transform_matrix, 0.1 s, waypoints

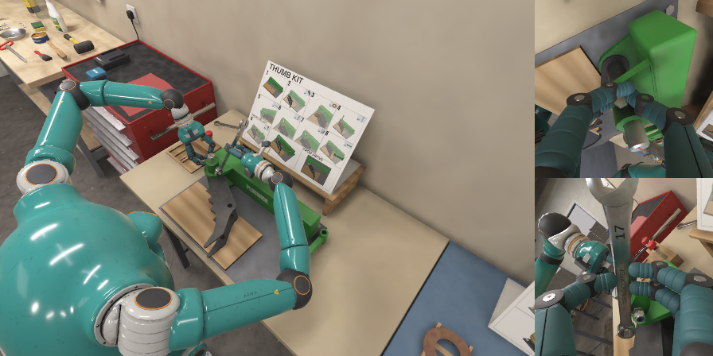R 524 78 207, 7 99 -9, 68 -11 -72, 11, tips 0 -15 130, 12 13 131, -12 13 131. L 475 168 127, 8 -42 -90, 90 -36 25, 0, tips 0 9 144, 12 4 142, -12 -17 146. Base. Camera 63 -511 900, 48 45 -75, 68 -73 0
right matrix: 0.729 0.681 0.073 0.524 0.008 -0.115 0.993 0.078 0.685 -0.723 -0.089 0.207; gripper: 0.011; thumb: 0.000 -0.015 0.130; index: 0.012 0.013 0.131; middle: -0.012 0.013 0.131
left matrix: 0.430 0.899 0.082 0.475 0.833 -0.359 -0.421 0.168 -0.349 0.249 -0.903 0.127; gripper: 0.000; thumb: 0.000 0.009 0.144; index: 0.012 0.004 0.142; middle: -0.012 -0.017 0.146
base: 0.000 0.000 0.000

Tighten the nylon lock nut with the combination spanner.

right matrix: 0.728 0.681 0.076 0.524 0.004 -0.115 0.993 0.077 0.686 -0.723 -0.087 0.207; gripper: 0.000; thumb: 0.000 -0.007 0.126; index: 0.012 0.006 0.127; middle: -0.012 0.005 0.127
left matrix: 0.346 0.932 -0.106 0.474 0.833 -0.357 -0.424 0.168 -0.433 0.058 -0.900 0.127; thumb: 0.000 -0.012 0.131; index: 0.012 0.012 0.136; middle: -0.012 0.006 0.136
base: 0.000 -0.001 0.000
